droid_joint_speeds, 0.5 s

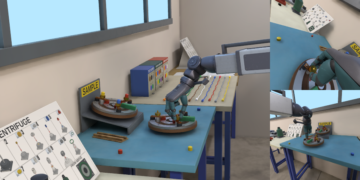R joints 23 82 75 35 -67 -70, 634 -131 924, -1 0 -100, 79 61 -1, 16, tips 13 31 122, 23 62 123, 6 62 122, -8 29 69, -16 30 60. Torso joints 700. Base. Camera 369 1379 1369, 28 -94 -21, -96 -27 -4

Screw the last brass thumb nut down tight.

[-0.34, -0.04, -0.108, -1.41, 0.68, 2.73, 0.99, 0.000, 0.000, 0.000, 0.000, 0.000, 0.000, 0.000, 0.000, 0.000, 0.000, 0.000, -0.006, -0.001, 0.002, -0.002, 0.000, 0.000, 0.000, 0.000]
